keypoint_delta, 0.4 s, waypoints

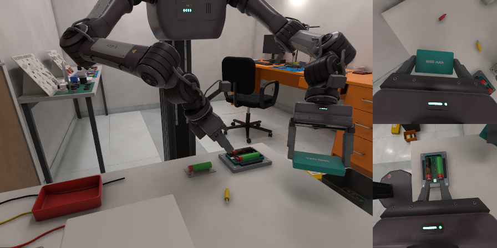R 100 279 537, 55 82 18, 32 0 -95, 25. L 282 254 420, -22 81 -54, -93 0 37, 95. Base. Camera 343, -1 37 93, 100 3 0

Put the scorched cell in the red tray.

R545513534 L501500500512500495487500505 B500500500
